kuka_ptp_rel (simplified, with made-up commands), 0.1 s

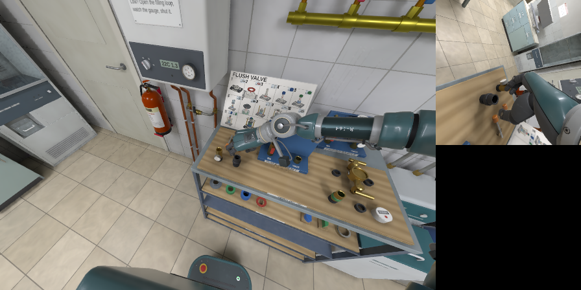R joints 108 37 -124 107 -56 27 109, 511 5 985, 37 10 -92, -30 95 -1, 44, tips 15 17 124, 24 76 125, 6 76 125, -10 41 64, -22 40 58. Torso joints 728. Base. Camera 130 14 1447, 64 14 -75, 21 -98 0

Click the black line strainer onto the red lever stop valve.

PTP_REL {A1 -0.67, A2 0.25, A3 0.56, A4 -0.20, A5 0.31, A6 0.21, A7 -0.65}
GRIP(43.9)
